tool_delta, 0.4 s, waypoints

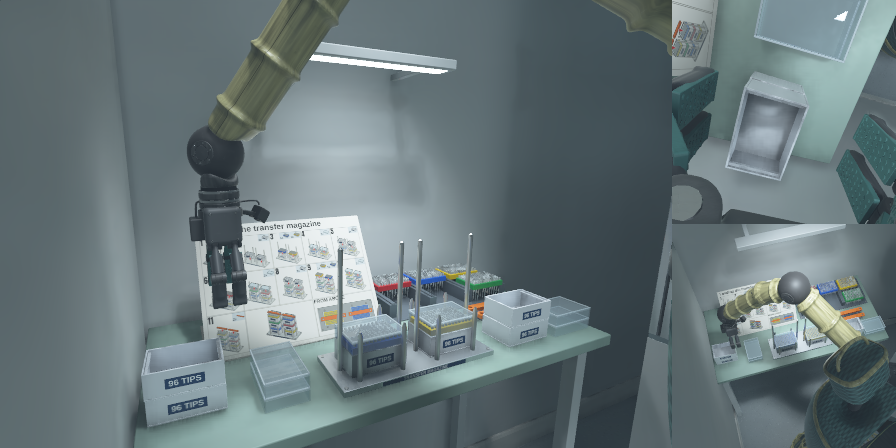R -187 227 593, 1 100 1, 38 0 -92, 98. Base. Camera 423, 0 18 98, 100 0 0

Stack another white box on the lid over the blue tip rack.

R416494552500499501500 B500500500
